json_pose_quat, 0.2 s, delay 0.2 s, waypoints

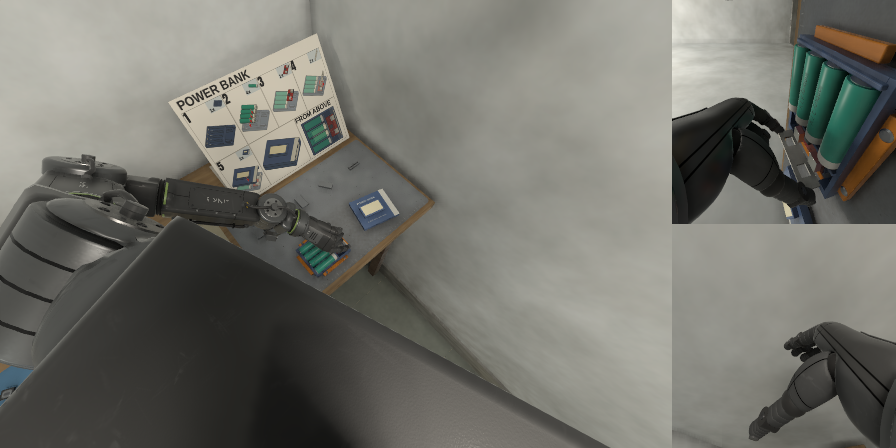R 494 -46 637, 57 77 -27, 78 -62 -13, 81, tips 13 -10 103, 18 89 104, 3 90 105, -11 90 102, -24 88 86. L 364 160 30, 66 -28 -70, 38 93 -1, 48, tips 13 3 104, 12 -77 106, 5 -38 53, -8 -36 47, -18 -35 43. Base. Head 28 63. Camera 109 30 666, 40 21 -89, 47 -88 0
{"right": {"position": [0.494, -0.046, 0.637], "rotation": [0.307, -0.733, -0.311, -0.521], "gripper": 0.081, "thumb": [0.013, -0.010, 0.103], "index": [0.018, 0.089, 0.104], "middle": [0.003, 0.090, 0.105], "ring": [-0.011, 0.090, 0.102], "little": [-0.024, 0.088, 0.086]}, "left": {"position": [0.364, 0.160, 0.030], "rotation": [0.382, 0.176, 0.904, -0.081], "gripper": 0.048, "thumb": [0.013, 0.003, 0.104], "index": [0.012, -0.077, 0.106], "middle": [0.005, -0.038, 0.053], "ring": [-0.008, -0.036, 0.047], "little": [-0.018, -0.035, 0.043]}, "base": [0.000, 0.000, 0.000], "head": [0.487, 1.098]}

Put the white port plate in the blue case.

{"right": {"position": [0.494, -0.046, 0.638], "rotation": [0.304, -0.734, -0.307, -0.524]}, "left": {"position": [0.364, 0.160, 0.029], "rotation": [0.387, 0.175, 0.902, -0.081], "gripper": 0.033, "thumb": [0.013, -0.020, 0.105], "index": [0.013, -0.055, 0.105], "ring": [-0.009, -0.036, 0.047], "little": [-0.018, -0.034, 0.044]}, "base": [0.001, 0.000, -0.001], "head": [0.477, 1.082]}
